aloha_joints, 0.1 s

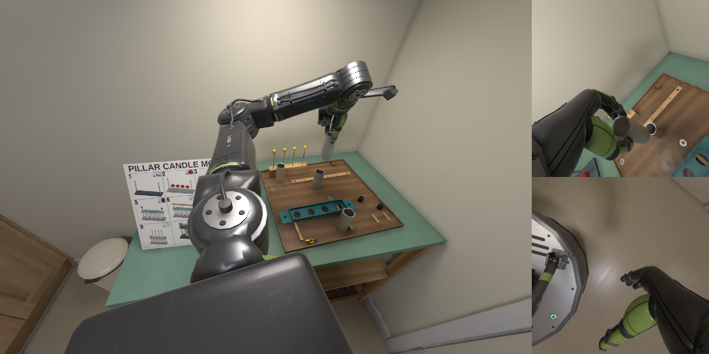R joints 20 28 -109 30 106 -22 22, 122 -332 438, -71 23 -67, 61 -28 -74, 96, tips 15 -12 123, 21 106 124, 4 106 125, -13 107 122, -28 104 102. L joints 92 81 -72 101 56 -105 77, 425 546 1121, 1 -1 -100, -37 -93 0, 33, tips 15 -22 124, 24 -70 125, 6 -69 125, -10 -43 56, -22 -42 51. Torso joints 450. Base. Head 73 42. Camera 44 82 1426, 22 71 -67, 96 -29 0
[1.600, 1.416, -1.248, 1.755, 0.975, -1.825, 1.345, 0.34, 0.015, -0.022, 0.124, 0.024, -0.070, 0.125, 0.006, -0.069, 0.125, -0.010, -0.043, 0.056, -0.022, -0.042, 0.051, 0.345, 0.483, -1.896, 0.530, 1.842, -0.380, 0.389, 1.00, 0.015, -0.012, 0.123, 0.021, 0.106, 0.124, 0.004, 0.106, 0.125, -0.013, 0.107, 0.122, -0.028, 0.104, 0.102, 0.450, 0.000, 0.000, 0.000, 1.273, 0.730]

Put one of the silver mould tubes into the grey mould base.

[1.601, 1.412, -1.248, 1.754, 0.973, -1.829, 1.346, 0.19, 0.016, -0.039, 0.120, 0.023, -0.062, 0.123, 0.006, -0.061, 0.123, -0.010, -0.043, 0.056, -0.021, -0.042, 0.051, 0.342, 0.480, -1.886, 0.519, 1.850, -0.386, 0.371, 1.00, 0.015, -0.012, 0.123, 0.021, 0.106, 0.124, 0.004, 0.106, 0.125, -0.013, 0.107, 0.122, -0.028, 0.104, 0.102, 0.450, 0.012, -0.005, 0.046, 1.272, 0.730]
